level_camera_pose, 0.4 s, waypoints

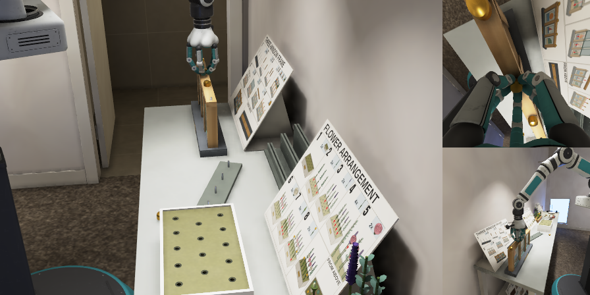R -72 586 1750, 0 100 1, 37 1 -93, 18, tips 0 -17 147, 17 -5 147, 12 13 147, -8 15 147, -16 -5 147. Base. Camera 784, -1 45 89, 100 2 0
R482647688500600501537501407018t500500500i500500500m500500500r500500500l500500500 B500500500

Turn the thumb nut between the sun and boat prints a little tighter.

R482646688500600501514501401004t501517490i481512487m480487487r504475486l522499488
